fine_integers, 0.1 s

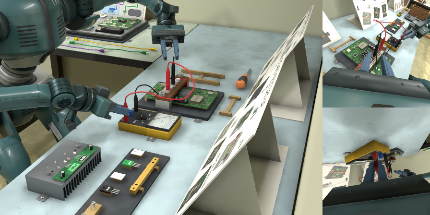R 466 -17 866, 21 83 -51, -97 25 1, 11. L 425 273 937, 60 -63 -50, -72 -69 0, 28. Base. Camera 1192 -788 1413, -54 71 -46, 80 61 0
46602,-1701,86555,-13439,17509,7784,1093,42457,27301,93687,22275,-9499,12879,2802,0,0,0

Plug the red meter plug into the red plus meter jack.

46604,-1697,85661,-13462,17573,7772,6,42476,27307,93682,22275,-9496,12875,2802,0,3,1
